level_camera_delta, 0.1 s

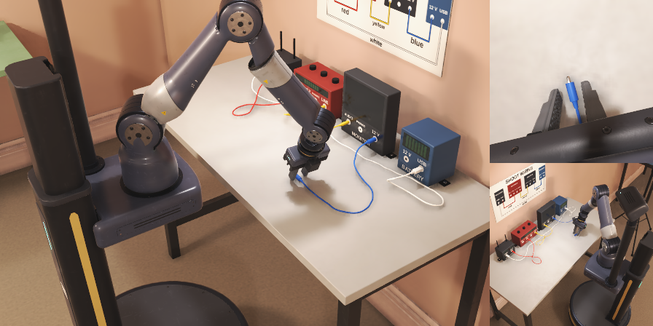R 102 975 1366, -19 91 38, 89 0 45, 30. Base. Camera 1797, -3 56 83, 100 5 0

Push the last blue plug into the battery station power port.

R500506500500500500500 B500500500
